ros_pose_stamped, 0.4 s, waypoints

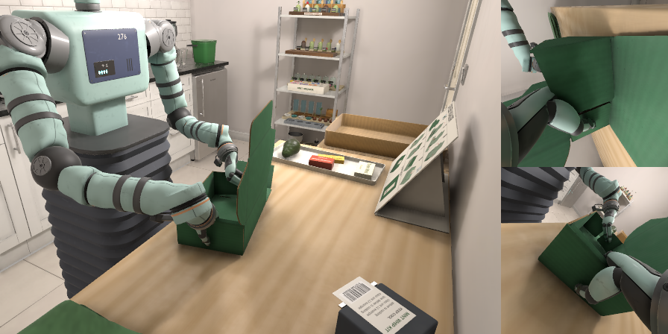R 467 -152 26, -1 9 -100, -17 98 9, 4, tips 13 33 102, 17 49 104, 3 51 103. L 446 102 46, 79 15 -59, -19 98 -1, 0, tips 11 -29 104, 17 -39 104, 3 -41 105. Base. Camera 855 -722 528, -40 82 -41, 89 45 2
right_pose: {position: {x: 0.4668, y: -0.1516, z: 0.0263}, orientation: {x: -0.086, y: 0.995, z: 0.045, w: 0.000}}
right_gripper: {position: 0.0041}
right_thumb: {thumb_x: 0.0127, thumb_y: 0.0334, thumb_z: 0.1017}
right_index: {index_x: 0.0172, index_y: 0.0492, index_z: 0.1037}
right_middle: {middle_x: 0.0034, middle_y: 0.0510, middle_z: 0.1035}
left_pose: {position: {x: 0.4461, y: 0.1022, z: 0.0465}, orientation: {x: -0.088, y: 0.887, z: 0.041, w: 0.452}}
left_gripper: {position: 0.0000}
left_thumb: {thumb_x: 0.0115, thumb_y: -0.0292, thumb_z: 0.1045}
left_index: {index_x: 0.0170, index_y: -0.0388, index_z: 0.1043}
left_middle: {middle_x: 0.0033, middle_y: -0.0407, middle_z: 0.1045}
base: {forward: 0.0000, left: 0.0000, turn_left: 0.000}

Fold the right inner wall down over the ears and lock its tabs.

right_pose: {position: {x: 0.4646, y: -0.1495, z: 0.0088}, orientation: {x: -0.087, y: 0.995, z: 0.044, w: -0.002}}
right_gripper: {position: 0.0000}
right_thumb: {thumb_x: 0.0157, thumb_y: 0.0472, thumb_z: 0.0962}
right_index: {index_x: 0.0172, index_y: 0.0398, index_z: 0.1004}
right_middle: {middle_x: 0.0033, middle_y: 0.0494, middle_z: 0.1023}
left_pose: {position: {x: 0.4469, y: 0.1029, z: 0.0463}, orientation: {x: -0.088, y: 0.886, z: 0.041, w: 0.454}}
left_thumb: {thumb_x: 0.0155, thumb_y: -0.0514, thumb_z: 0.0955}
left_index: {index_x: 0.0161, index_y: -0.0256, index_z: 0.0976}
left_middle: {middle_x: 0.0037, middle_y: -0.0353, middle_z: 0.1007}
